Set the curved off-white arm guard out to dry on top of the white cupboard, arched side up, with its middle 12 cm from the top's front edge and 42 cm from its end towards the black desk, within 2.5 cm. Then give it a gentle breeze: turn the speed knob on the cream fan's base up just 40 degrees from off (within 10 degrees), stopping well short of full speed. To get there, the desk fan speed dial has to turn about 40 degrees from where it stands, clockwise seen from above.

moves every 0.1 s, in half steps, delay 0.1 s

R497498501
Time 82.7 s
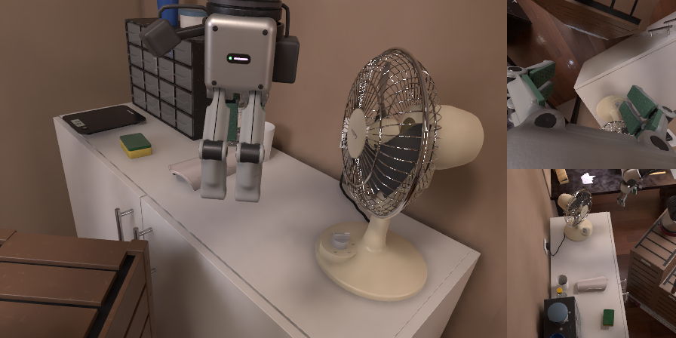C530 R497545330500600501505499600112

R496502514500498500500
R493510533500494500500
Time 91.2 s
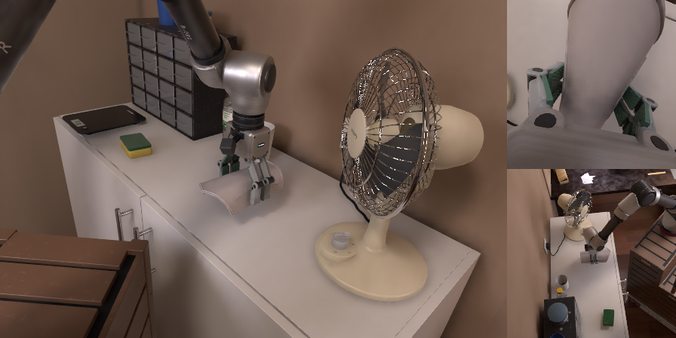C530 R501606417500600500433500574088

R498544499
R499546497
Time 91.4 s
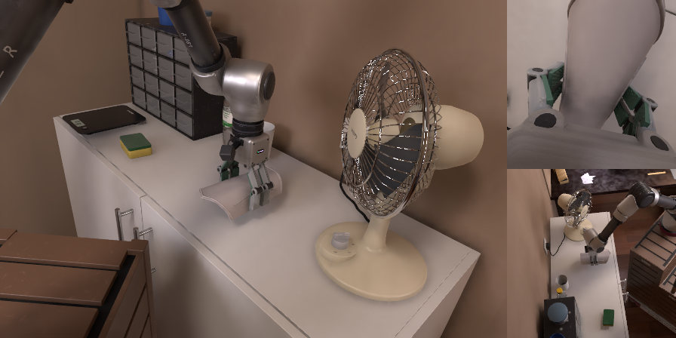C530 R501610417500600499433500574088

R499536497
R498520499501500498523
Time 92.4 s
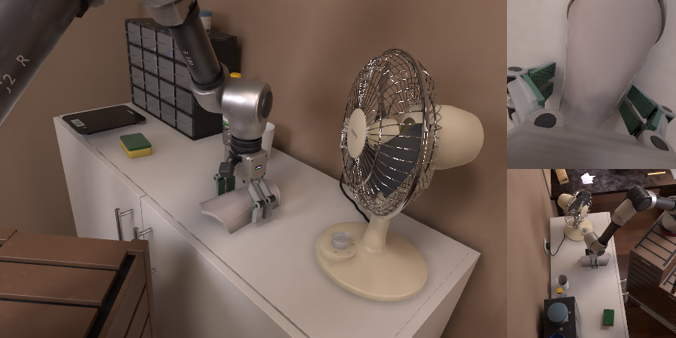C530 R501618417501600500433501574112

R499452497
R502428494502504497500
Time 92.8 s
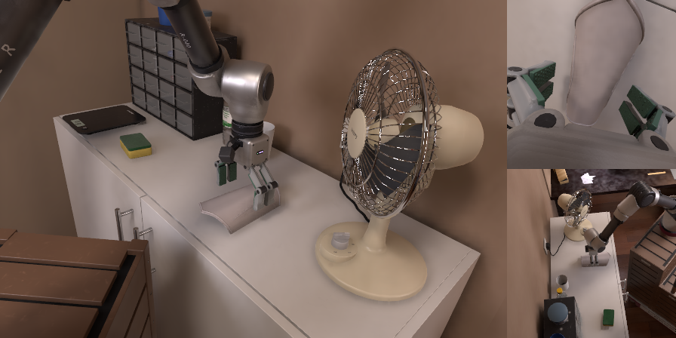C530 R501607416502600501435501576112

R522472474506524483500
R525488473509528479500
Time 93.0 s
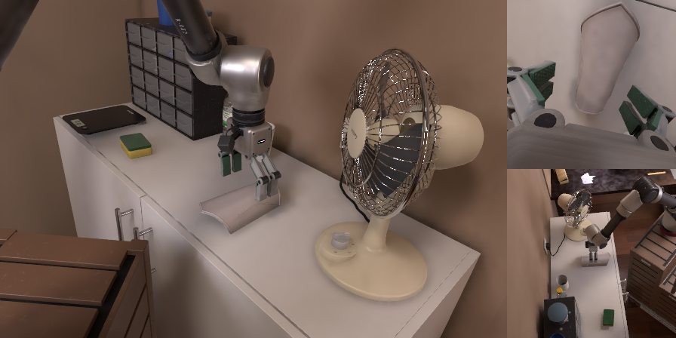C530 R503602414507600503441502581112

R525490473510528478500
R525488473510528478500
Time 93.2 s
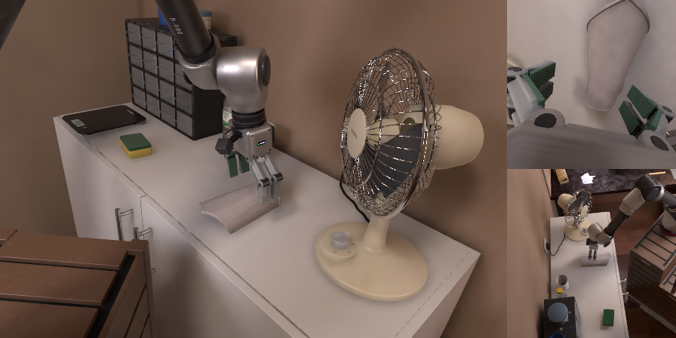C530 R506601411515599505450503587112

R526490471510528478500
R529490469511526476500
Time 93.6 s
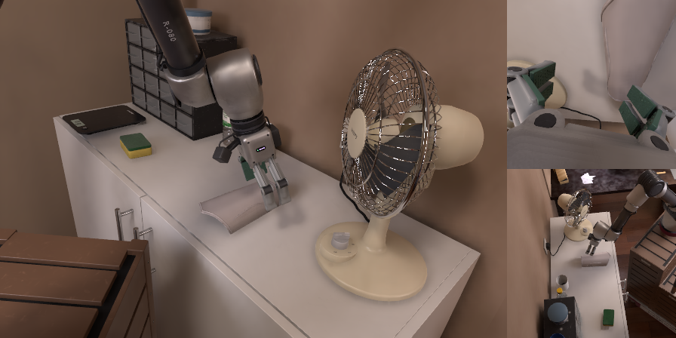C530 R513599405532595507469504595112

R534490462510516466500
R534492462510512466500
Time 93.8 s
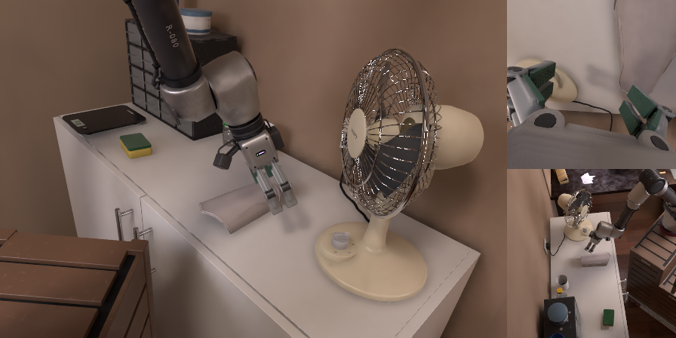C530 R517598401543590506477504597112

R535492461508508465460
R536494459507504464460
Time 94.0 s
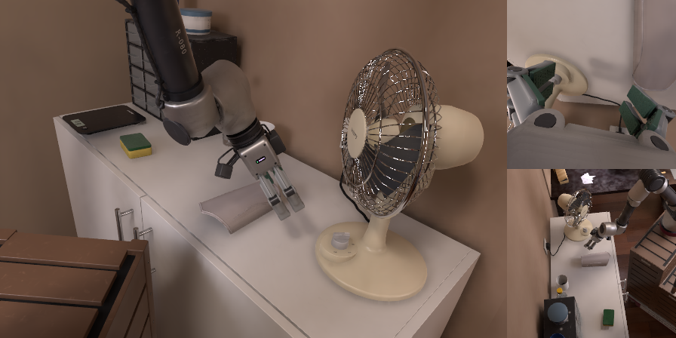C530 R520598396554584507482504598112

R536494459507500464460
R537494462504496464500
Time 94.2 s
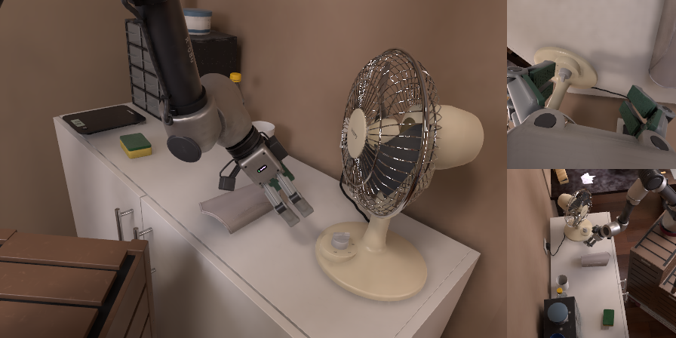C530 R524597392565576507483505598111

R534496462504496464460
R532496466503496466464
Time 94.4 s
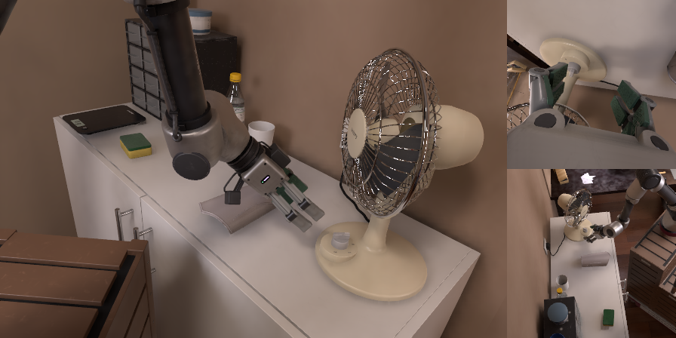C530 R529597388574567509483506598072

R528496468501496469500
R520496477500496478500
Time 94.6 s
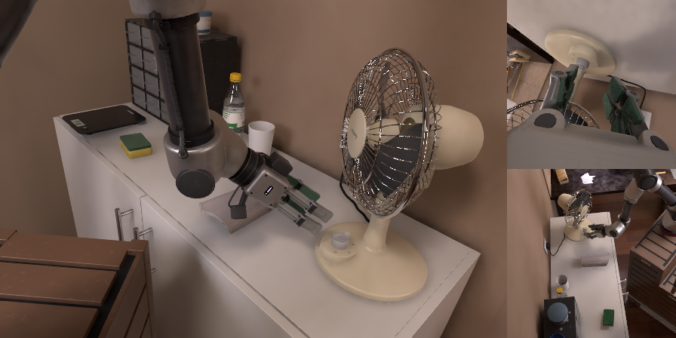C530 R532597384581557511482507598050

R510496485500498486500
R505496492
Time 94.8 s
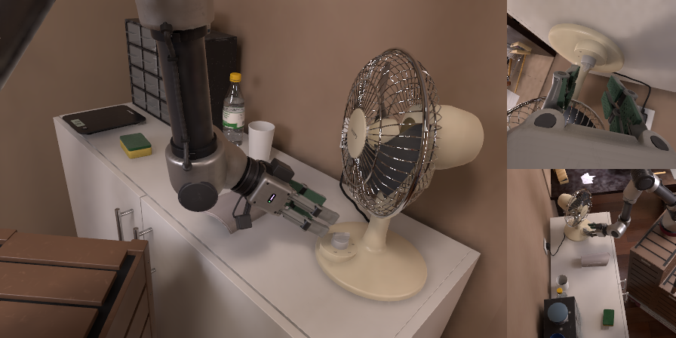C530 R534597382585552512481508598050

hold
hold
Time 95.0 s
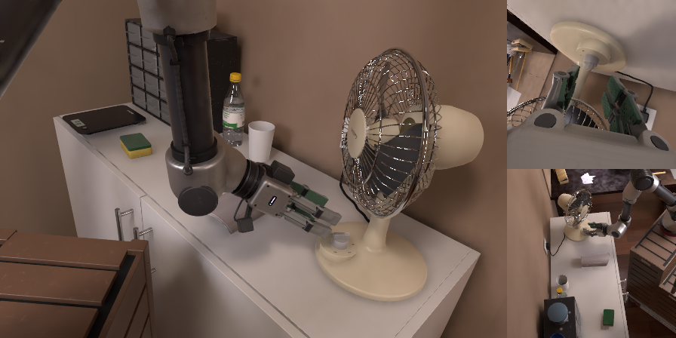C530 R535597381586550512481509598050

hold
R513506494
R533516490
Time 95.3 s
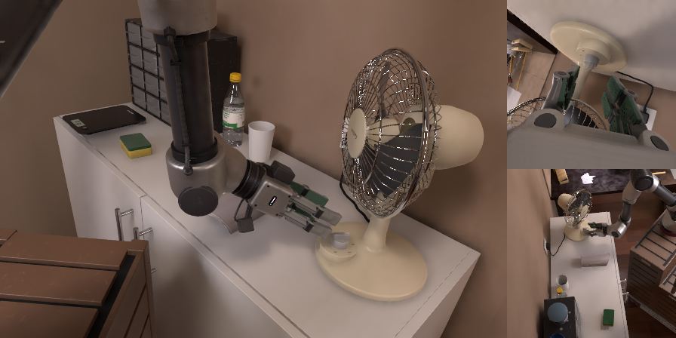C530 R535597381586550512481509598050

R543522492
R544522495
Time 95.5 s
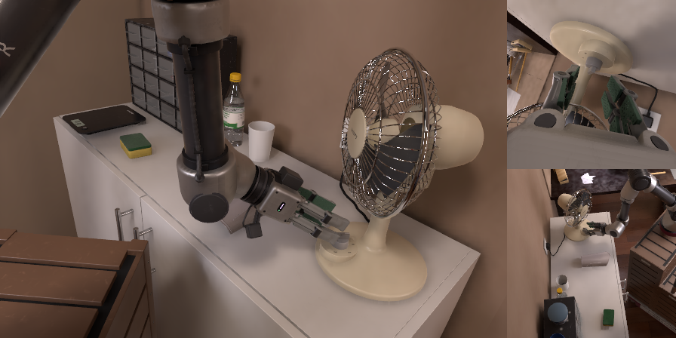C530 R540600380586550512482509598050

R535518497
R522510500
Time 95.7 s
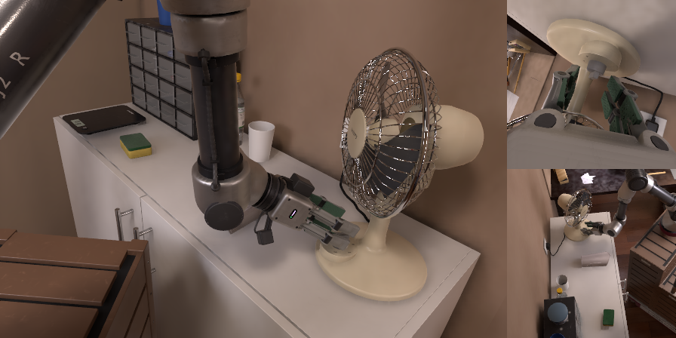C530 R544602380586550512482509598050

R509502501
hold
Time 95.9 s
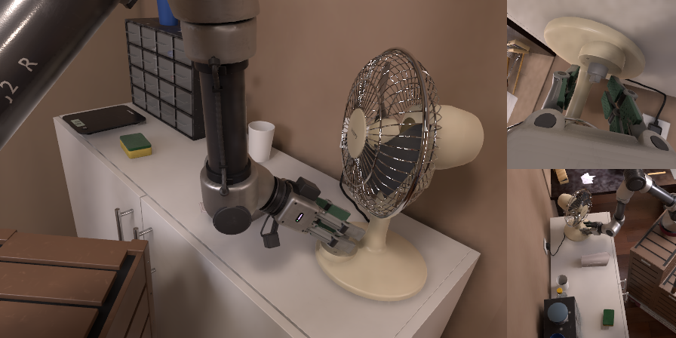C530 R547604380586550512482509598050

hold
R498498499500500500460
R498498499500500500460
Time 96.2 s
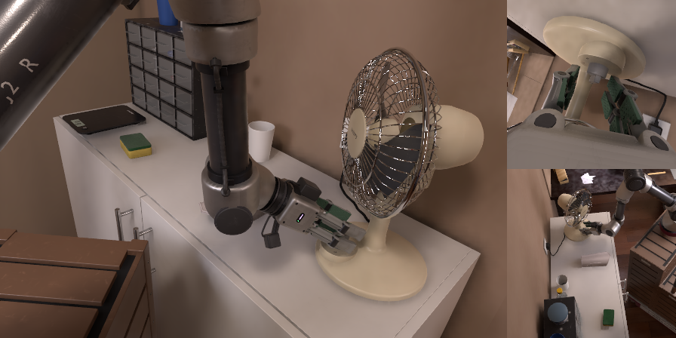C530 R547604380586550512481509598050

R498496499500500500460
hold
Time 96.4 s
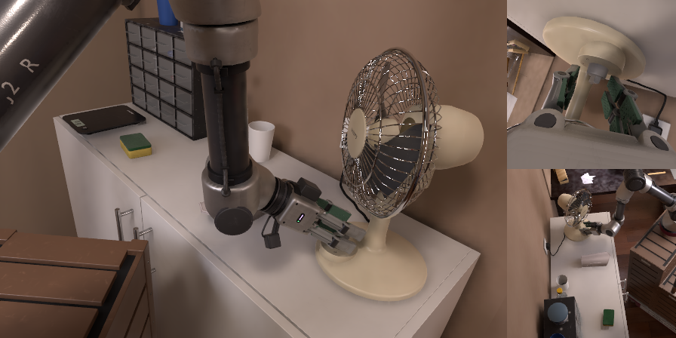C530 R547604380586550512481509598050

R498496499500500500460
R498498496500500500469
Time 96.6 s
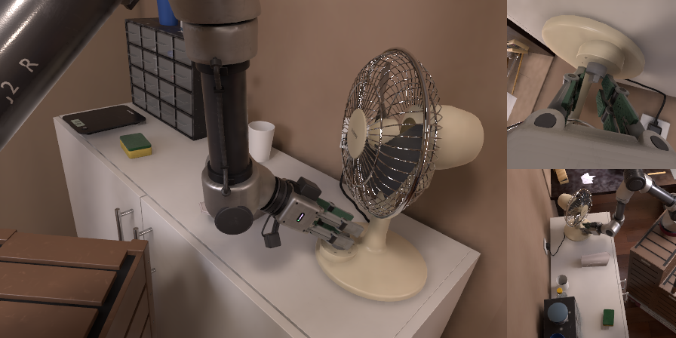C530 R547604381586550512481509598030

hold
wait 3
R498498496500510500500
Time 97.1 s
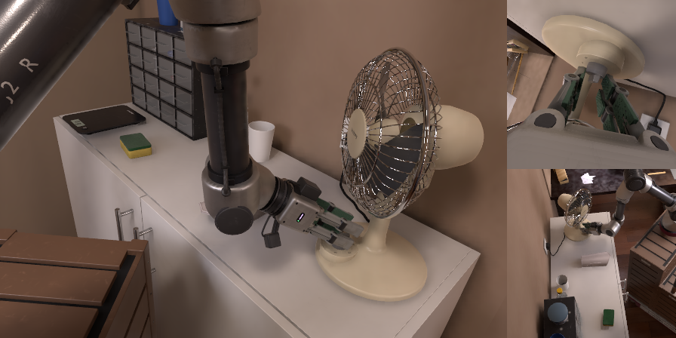C530 R547604381586550512481509598030

R499498497500522500500
R499498497500530500500
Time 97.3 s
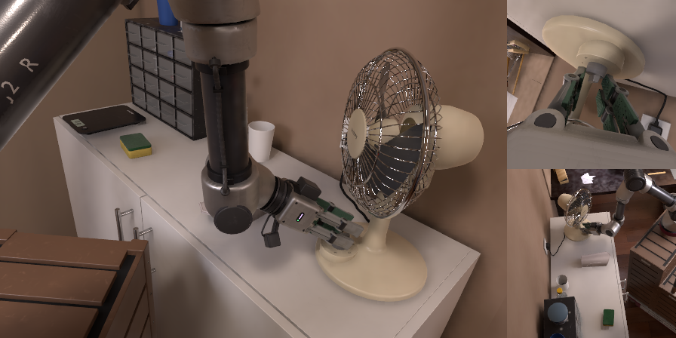C530 R547604381586550510484509598030

R499498497500534500500
R499498497501536498500
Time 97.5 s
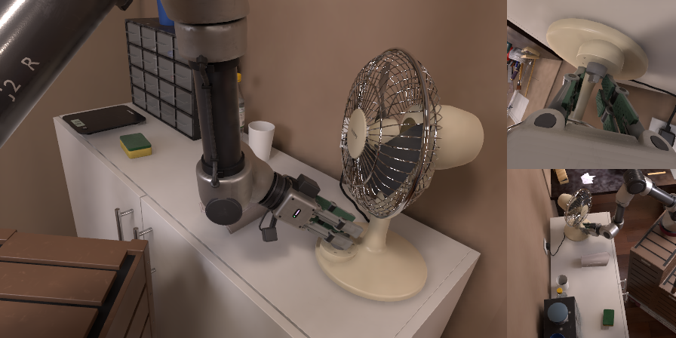C530 R547604381587550500495509599030

R499498497501536498500
R499498497501536498500
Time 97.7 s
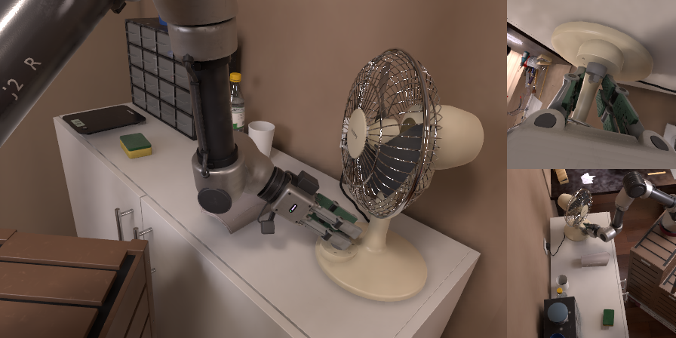C530 R547604381586550487509509599030

R499498497501536498500
R499498497501536498500
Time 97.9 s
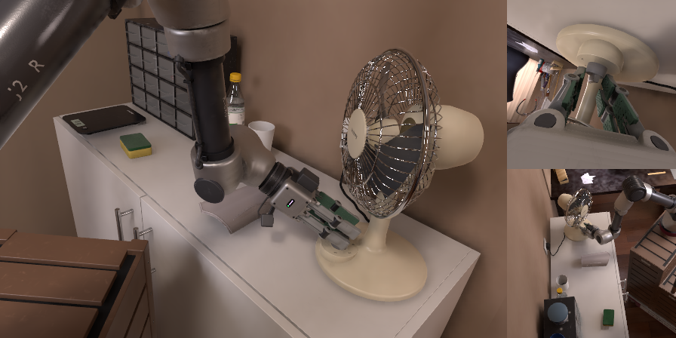C530 R547604381583550475523509597030

R499498497501536498500
R498498496500530500500
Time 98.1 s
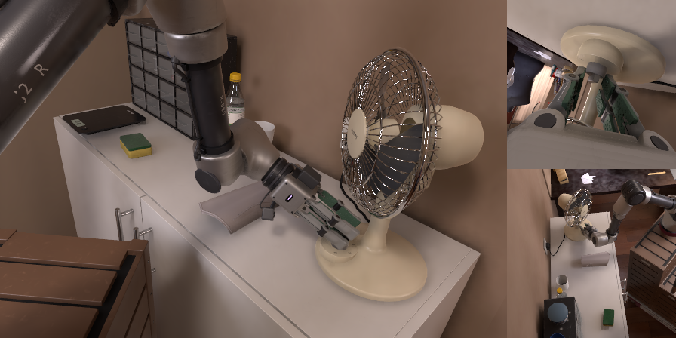C530 R547604381579550464537509593030

R498498496500520500500
hold
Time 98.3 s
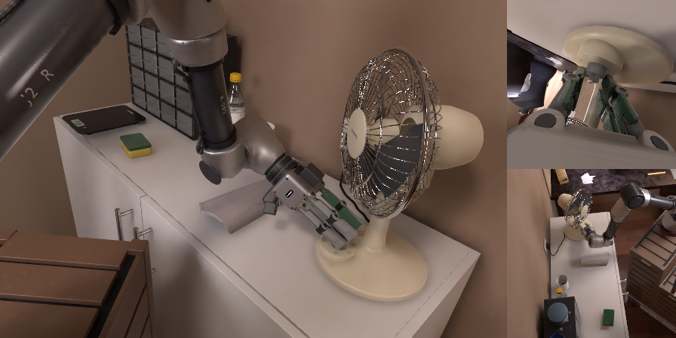C530 R547603381573550454548509587030

R497498498500502500500
hold
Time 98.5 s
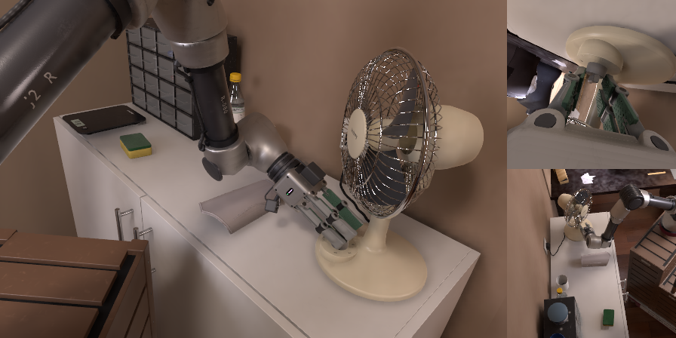C530 R547603381572550452551509585030

hold
hold
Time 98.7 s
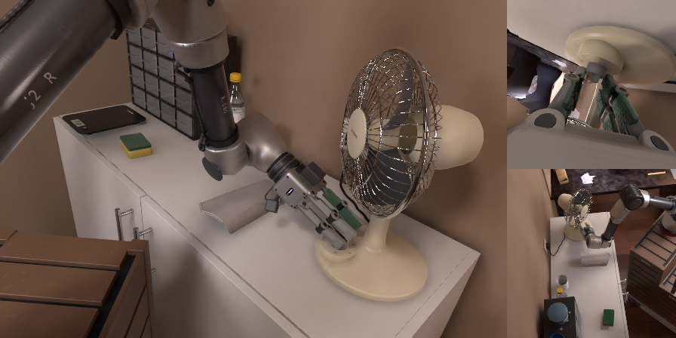C530 R547603381572550451552509585030

hold
hold
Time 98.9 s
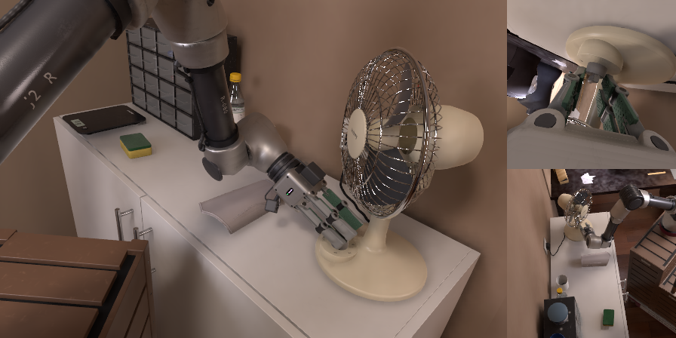C530 R547603381572550451552509585030

hold
hold
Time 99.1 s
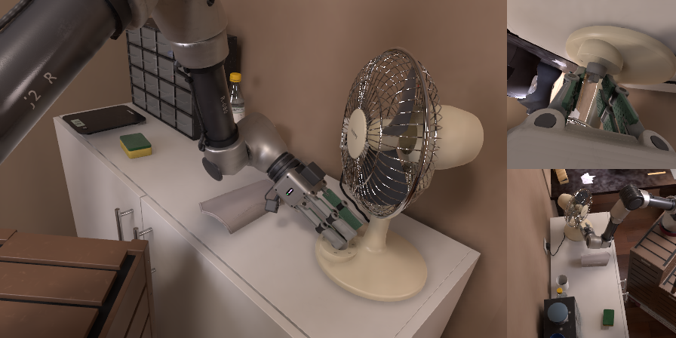C530 R547603381572550451552509585030

hold
R497498498500500500513
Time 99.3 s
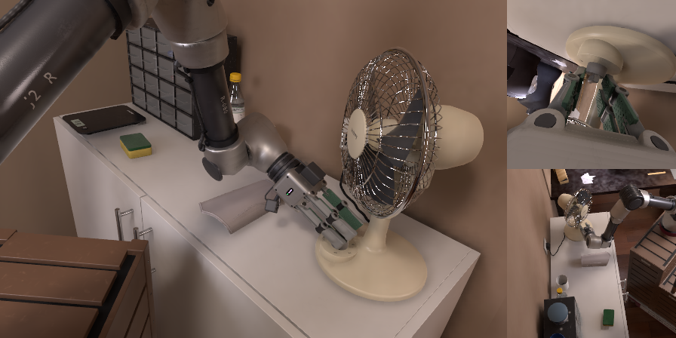C530 R547603381572550451552509585030

hold
hold
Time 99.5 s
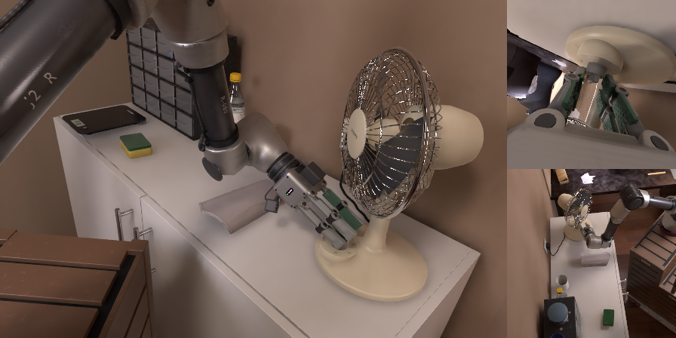C530 R547603381572550451552509585030

hold
hold
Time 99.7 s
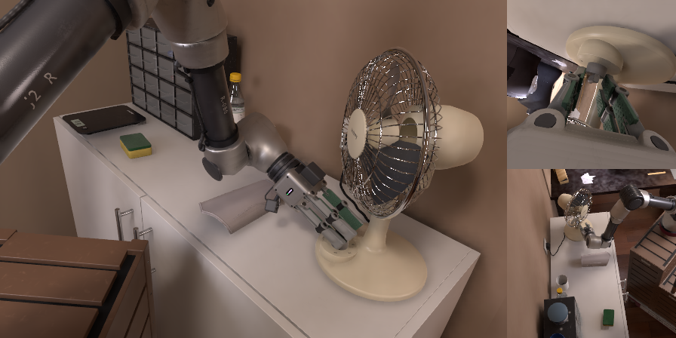C530 R547604381571550451552509585035

hold
R494492501
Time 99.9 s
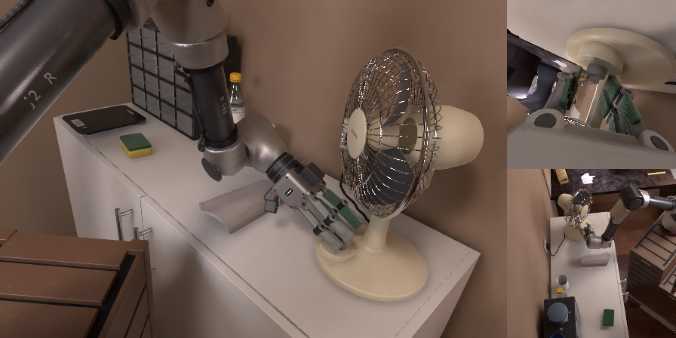C530 R547604381572550451552509585043

R478482512
R459468526
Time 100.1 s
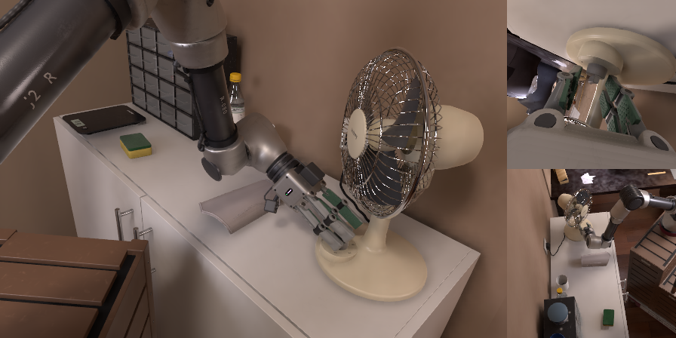C530 R547603381572550451552509585043

R439454539
R426446548500500500540
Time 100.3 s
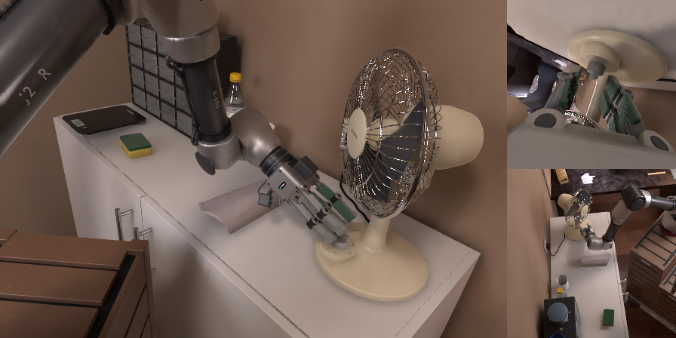C530 R543601384572550451551509585043

R424446548500500500540
R432452542500502500540
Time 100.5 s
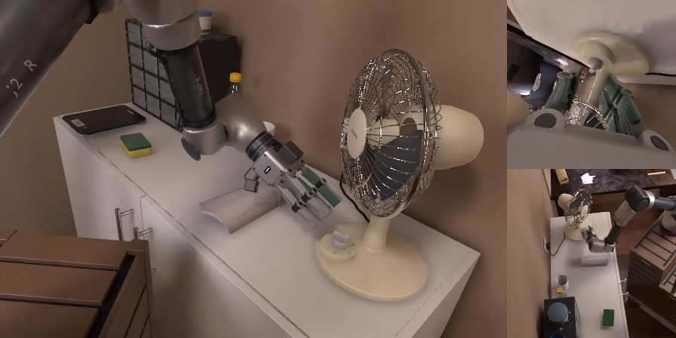C530 R535595389572550452551509585043

R452464531500502500540
R472478518500500500540
